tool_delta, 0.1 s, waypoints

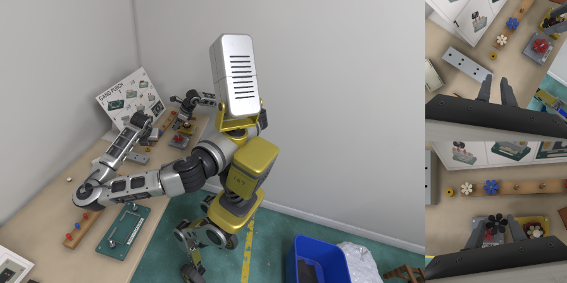R -113 696 907, -40 92 3, 6 -1 100, 47. L -218 658 698, -5 91 42, 99 1 11, 20. Base. Camera 787, 9 65 75, 99 -13 0

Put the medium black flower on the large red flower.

R486477501509500480494 L500500500499500501500 B501500500
